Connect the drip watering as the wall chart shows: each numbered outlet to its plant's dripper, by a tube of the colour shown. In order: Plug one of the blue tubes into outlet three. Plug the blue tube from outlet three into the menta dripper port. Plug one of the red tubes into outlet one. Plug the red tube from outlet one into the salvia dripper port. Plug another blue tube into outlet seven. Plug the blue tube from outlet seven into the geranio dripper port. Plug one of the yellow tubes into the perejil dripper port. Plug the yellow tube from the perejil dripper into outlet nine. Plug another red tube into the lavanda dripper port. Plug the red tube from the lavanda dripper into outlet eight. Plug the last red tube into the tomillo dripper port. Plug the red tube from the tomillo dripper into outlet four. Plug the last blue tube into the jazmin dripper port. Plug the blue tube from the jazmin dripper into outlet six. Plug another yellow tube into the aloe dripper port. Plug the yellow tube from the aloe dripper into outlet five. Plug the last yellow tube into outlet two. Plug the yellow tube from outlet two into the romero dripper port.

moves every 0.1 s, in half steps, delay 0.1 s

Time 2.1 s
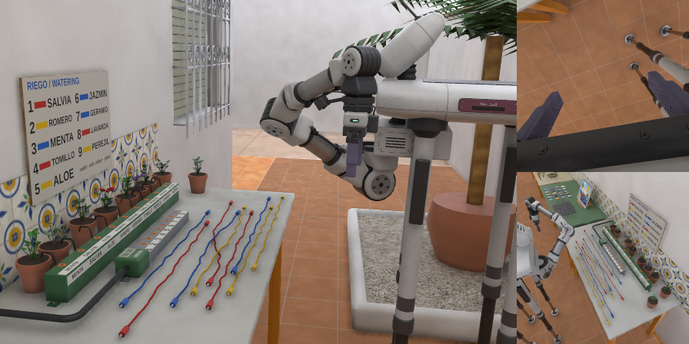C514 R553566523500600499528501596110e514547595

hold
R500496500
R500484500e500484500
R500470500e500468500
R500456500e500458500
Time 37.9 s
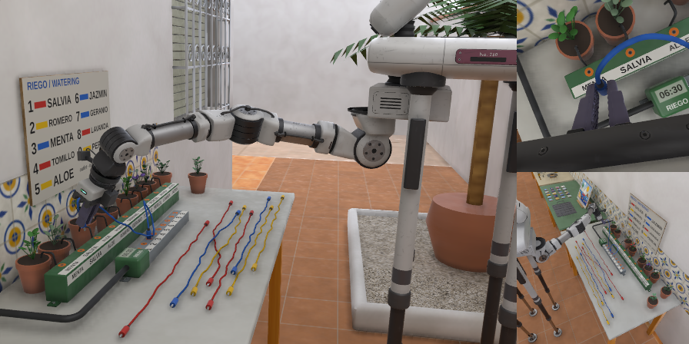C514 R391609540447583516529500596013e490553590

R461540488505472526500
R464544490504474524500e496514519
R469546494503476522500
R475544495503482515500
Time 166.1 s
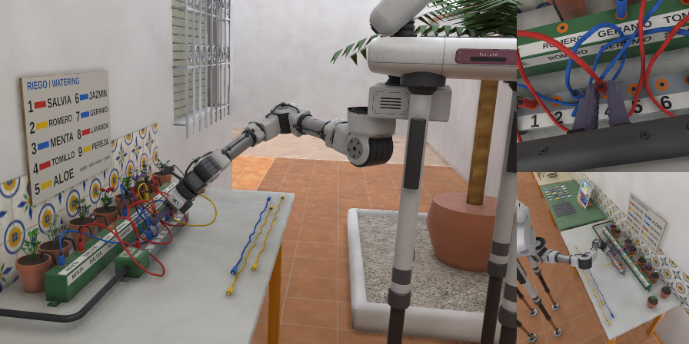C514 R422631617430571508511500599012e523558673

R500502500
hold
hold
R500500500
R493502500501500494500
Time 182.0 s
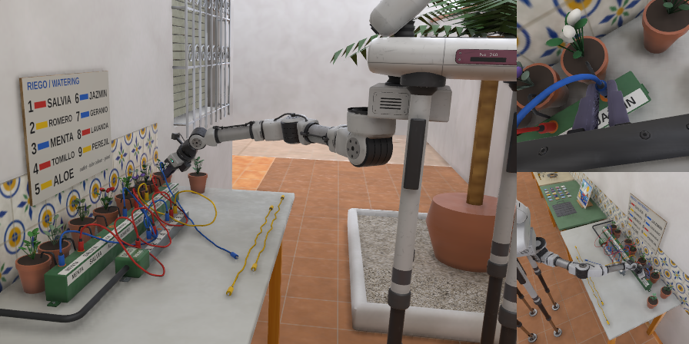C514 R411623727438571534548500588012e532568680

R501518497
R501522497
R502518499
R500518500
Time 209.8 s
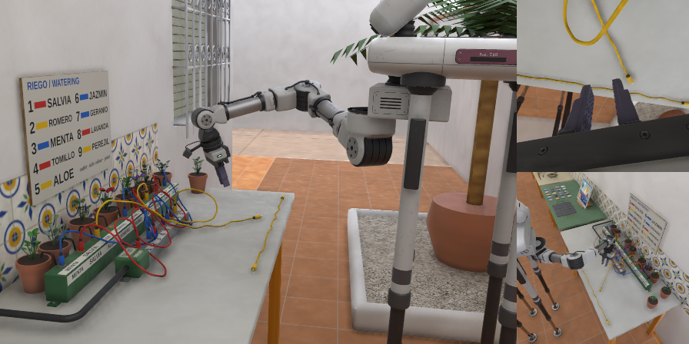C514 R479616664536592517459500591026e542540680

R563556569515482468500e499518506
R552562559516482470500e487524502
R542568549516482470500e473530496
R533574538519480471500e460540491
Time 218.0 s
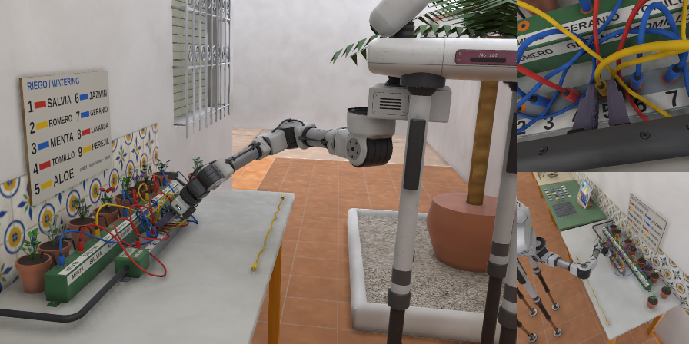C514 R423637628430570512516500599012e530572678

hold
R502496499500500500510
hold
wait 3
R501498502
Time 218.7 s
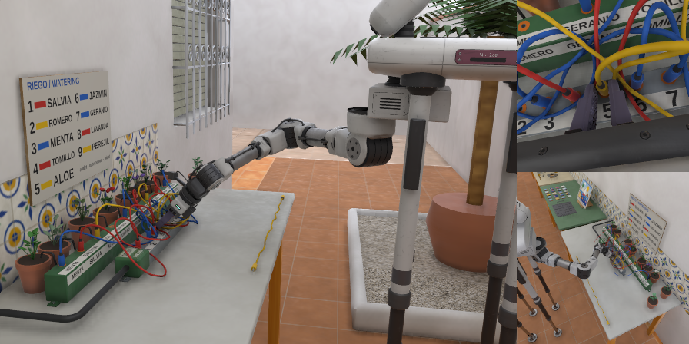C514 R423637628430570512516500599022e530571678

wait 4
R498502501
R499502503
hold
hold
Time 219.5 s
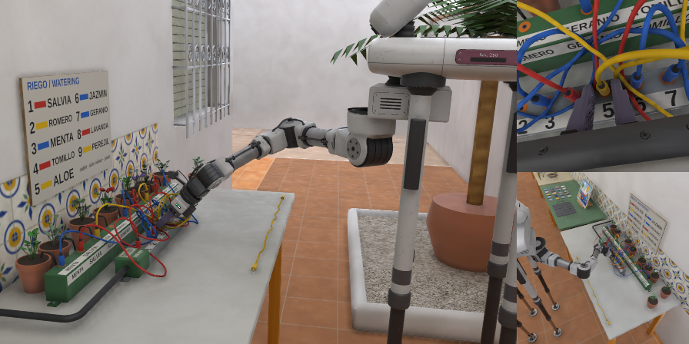C514 R423637628430570512516500599022e530571678

hold
R519480497
R537460494499500498500
R543450493497502492500
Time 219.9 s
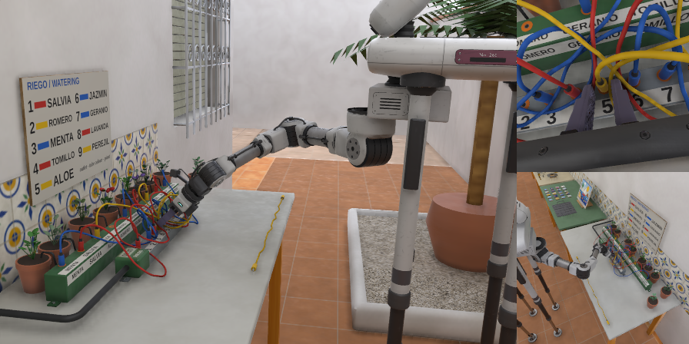C514 R427632628430571511516500599022e533569680

R538450492497504485504e506444501
R529450493496506476500
R523448492493506468500
R526450488493508464500
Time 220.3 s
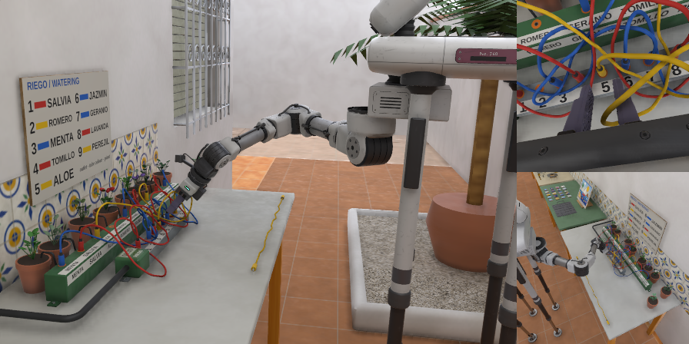C514 R435620626446583511521501598026e533557679

R529452486492510462500
R531456482492510462500e477460477
R534458479490510463500e480464477
R540462478488512465500
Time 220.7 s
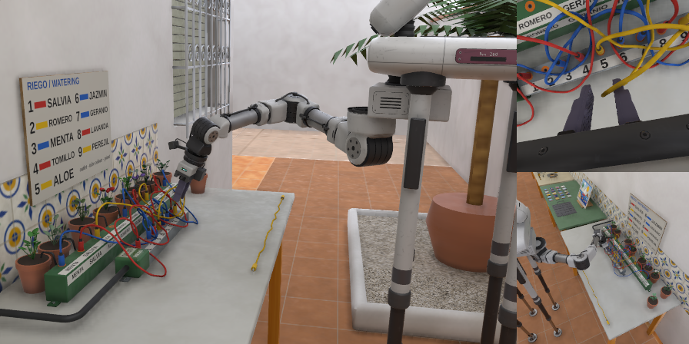C514 R441612622468594509527500596026e529548675

R544466476488514465500
R547472473489516466500
R549476469488518467500
R551482468488518467500e489494491
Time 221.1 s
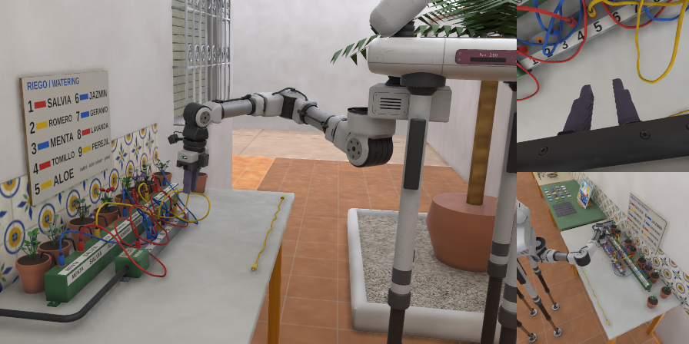C514 R452606617493600502538501592026e526546672

R554486466486520468500e491498494
R558492464484522470500e497506499
R558498464484522472500e499512503
R558502464485522474500e507516510
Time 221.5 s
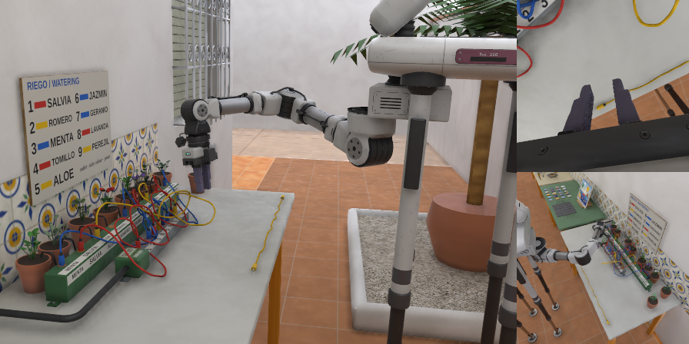C514 R464604609515598490552501585026e525546672

R559506463483524475500e513520516
R559512463482526476500
R559518463483528478500
R557522462482530481500
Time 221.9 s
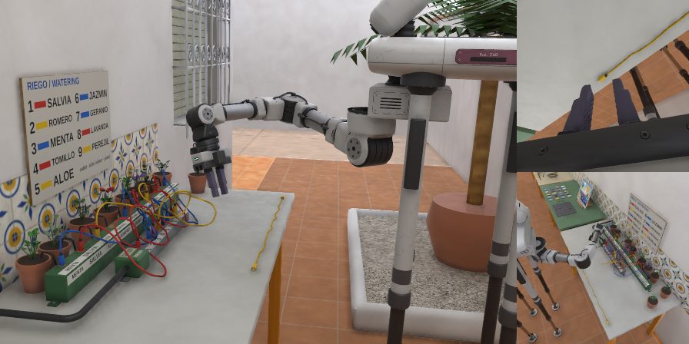C514 R477606601528592474568500574026e528552676

R555526463482530483500
R552532466483530485500e539534529
R547536469484532487500e543532529
R543540471483534489500
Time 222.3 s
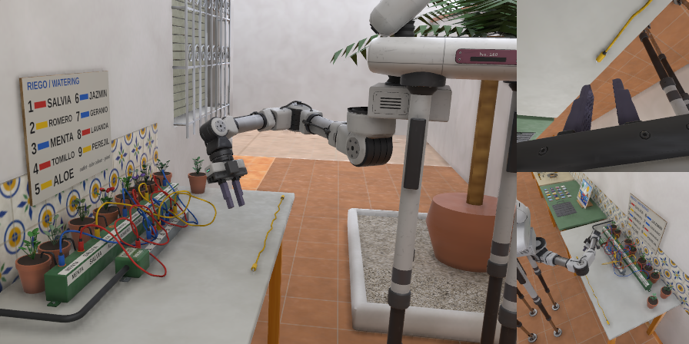C514 R489614593529583453585500553026e536559681

R538544474484534491500
R533550478486534493500
R527552479485536496500
R522554483486536497500
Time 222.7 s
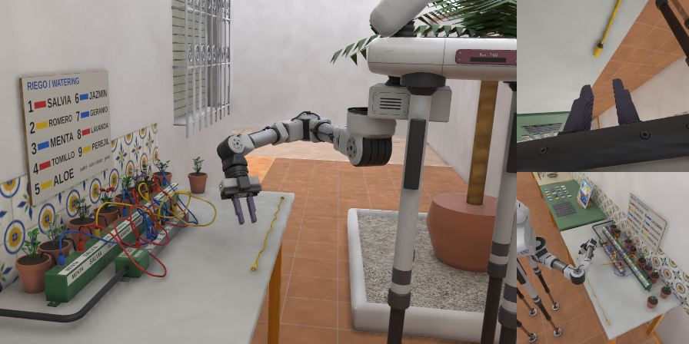C514 R496625588518576438596500529026e548569687

R518558488489536498500e557534517
R513560491489536498500e555530514
R510556493492534498500
R505536497494522499500
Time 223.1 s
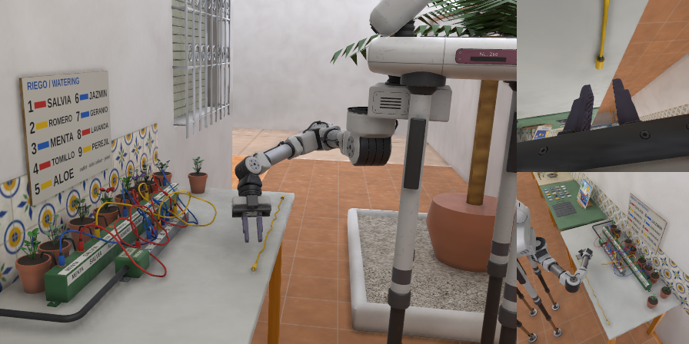C514 R498636586504571430600500506026e559577690

hold
hold
hold
R500516478
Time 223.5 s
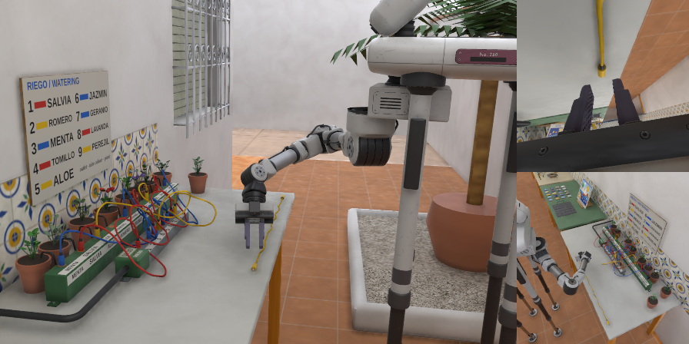C514 R498638586501571429600500502026e560578690

R501532458
R501536458
R501532468
R501530480
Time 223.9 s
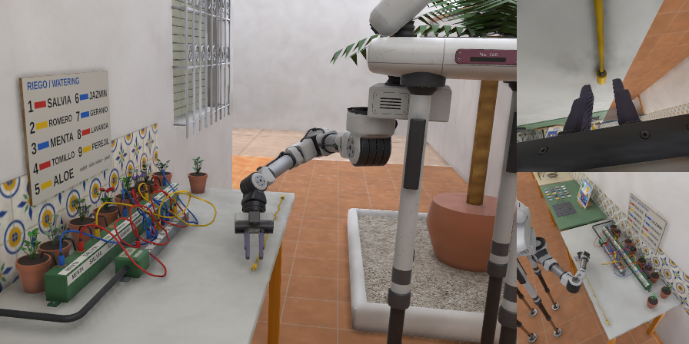C514 R499645577502570429600500502026e553581688

R499526488
hold
R499504498
hold
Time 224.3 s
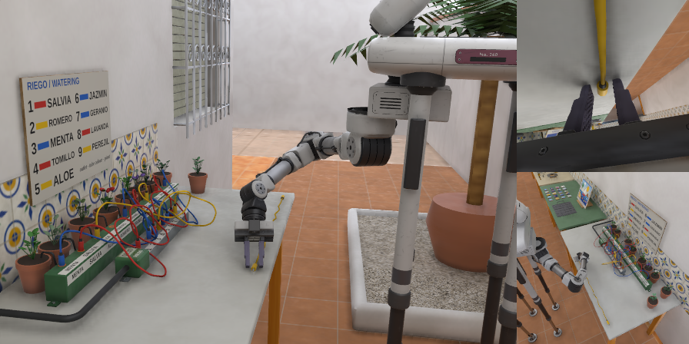C514 R498648576502570429600500502026e551583687

hold
R500500500500500500474
hold
hold
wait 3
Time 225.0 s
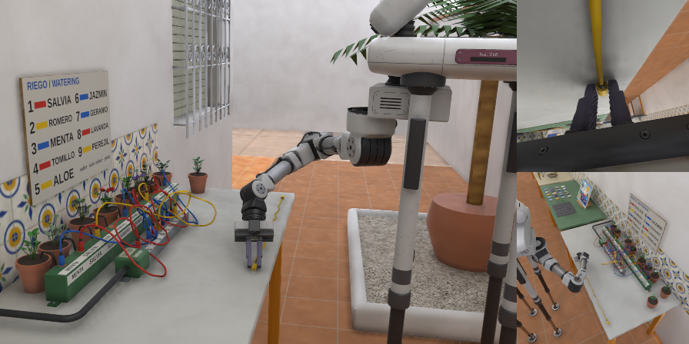C514 R498648576502570429600500502013e551583687

hold
hold
R496480501506496501500
R491458504510490501500
R483450507517482501500e449438488
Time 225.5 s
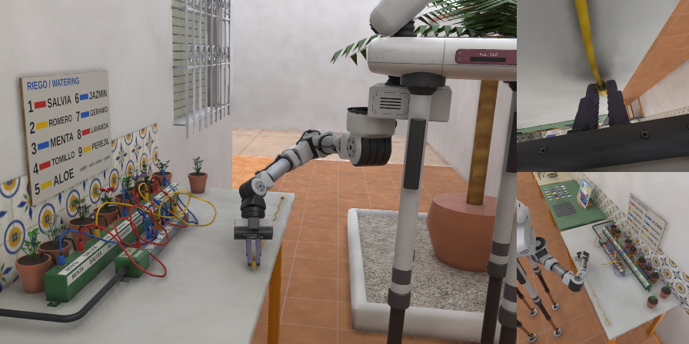C514 R498644577504573432600500506012e548579686

R476452507523478502500
R469454508525476505500
R466454511526474507500
R462458511526474507500
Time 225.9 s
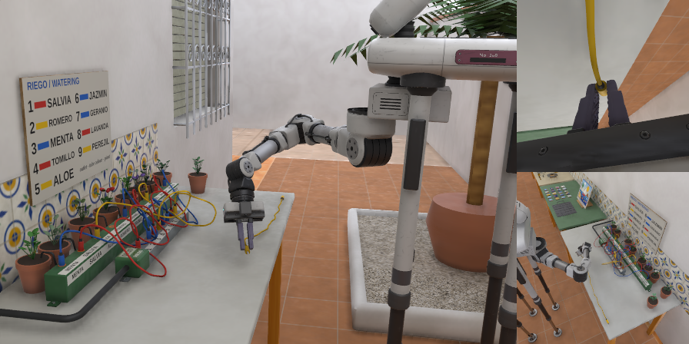C514 R491633578512584448597501523012e535565681

R457460512526474507500
R454464514524474508500
R452466515524474511500e452448457
R450470514525474512500e458448458
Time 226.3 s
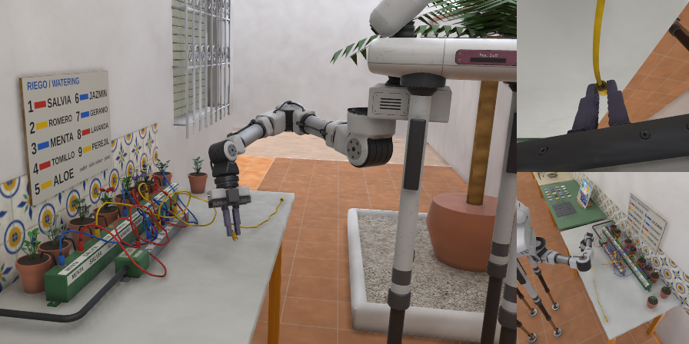C514 R480624582515594470590500544012e524554673

R448472516524474515500e461456456
R446476517523474513500e468460459
R445478518522474514500
R442480517521474517500
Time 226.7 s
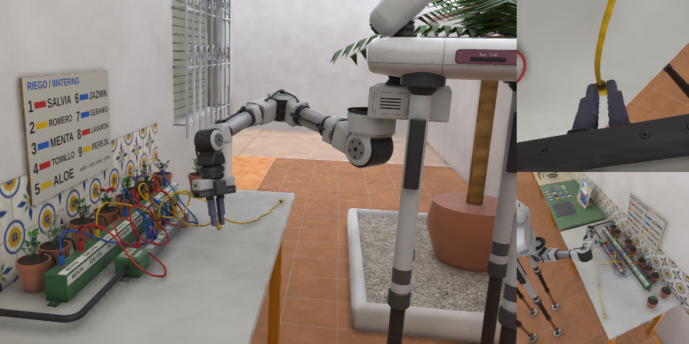C514 R470620585510599487581500559012e517545664

R442484517522474519500
R442488517522474519500
R442490517519474518500e484478472
R442492517518474519500e487480477
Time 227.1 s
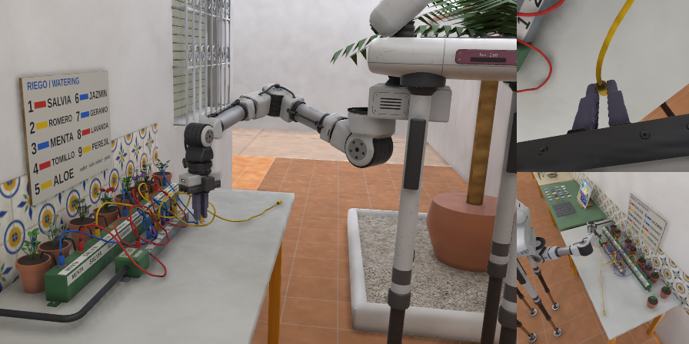C514 R456617589495600504566500576012e512541658

R442494517517474522500e489500488
R443498516516474523500e491518497
R445502515514474524500e494514499
R445504515514474524500
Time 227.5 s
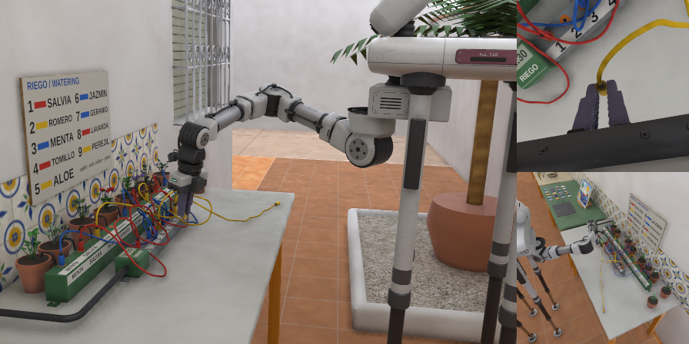C514 R445616592479597512552501586012e510542656

R447506514514474524500
R450510512511474524500
R452514511509474525500
R455518511508474526500e507504510
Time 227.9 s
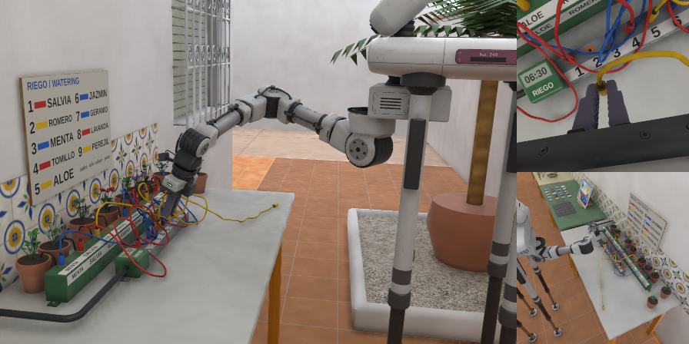C514 R432619595457589514532500595012e510543656

R456520510508474526500
R461522509506474527500
R464526507503474527500
R467528505502476525500
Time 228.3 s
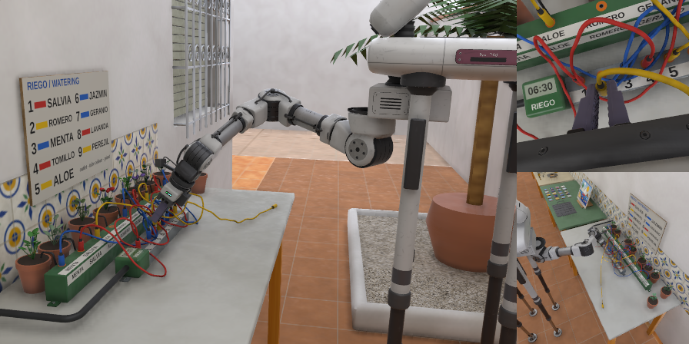C514 R425623596440579509515501599012e512547660

R469530504503478522500
R473534503501484516500
R479534502501490509500e494532502
R488522501501496504500e492516496
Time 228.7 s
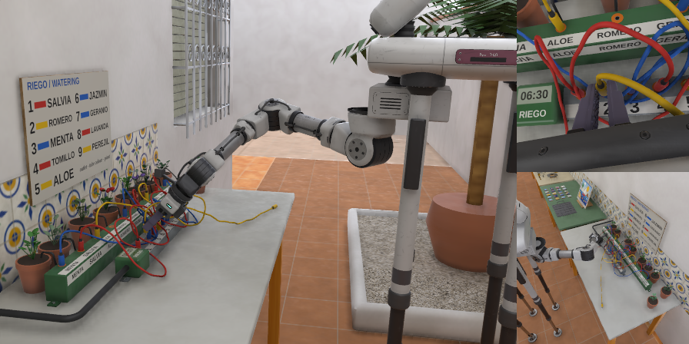C514 R419631597430571502502500600012e512555662

Re499500498
R500500500
hold
hold
